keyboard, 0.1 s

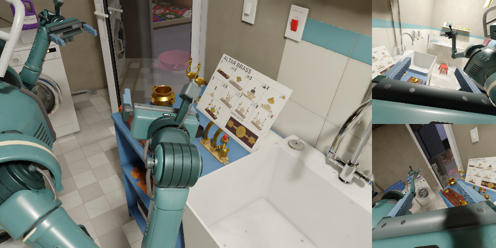R -54 299 493, -22 7 97, 95 25 19, 110. L -362 334 951, 72 7 -69, -70 7 -71, 110. Base. Camera 786, 1 59 81, 100 -2 0

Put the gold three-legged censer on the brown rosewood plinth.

B 11 17 -1.5
